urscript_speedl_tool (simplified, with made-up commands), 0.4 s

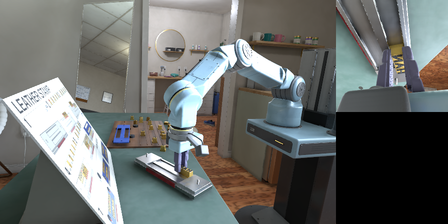R 43 277 550, 0 100 1, 73 -1 69, 15. Base. Camera 312, 1 21 98, 100 -4 0

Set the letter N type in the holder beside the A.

speedl(in_tool([-0.001, 0.000, 0.000, 0.00, 0.00, -0.02]), a=5)
rq_move(150)
set_base([0.000, 0.000, 0.000])
